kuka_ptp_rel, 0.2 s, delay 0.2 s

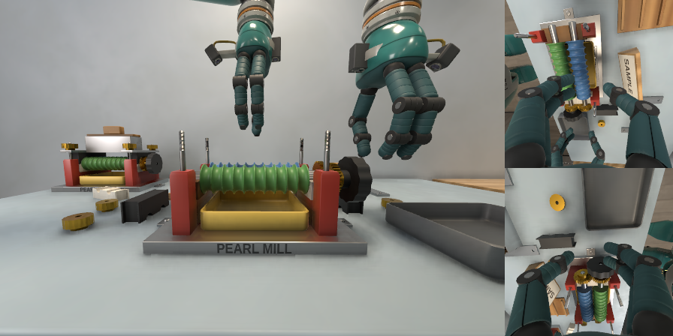R joints 123 76 -72 119 -70 93 73, 427 -173 112, 0 1 -100, -100 0 0, 43, tips 0 -31 145, 12 30 146, -12 29 146. L joints 136 43 -80 86 -63 96 65, 472 1 152, -9 1 -100, 98 -15 -9, 41, tips 0 30 146, 12 -29 147, -12 -28 147. Torso joints 379. Base. Head 1 6. Camera 186 1 106, 99 1 -10, 1 -100 0

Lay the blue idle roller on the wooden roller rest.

R: PTP_REL {A1 0.04, A2 0.01, A3 0.02, A4 0.06, A5 0.04, A6 0.02, A7 0.06}
R: GRIP(43.2)
L: PTP_REL {A1 -3.53, A2 -5.35, A3 -0.36, A4 -12.30, A5 5.38, A6 6.31, A7 -3.30}
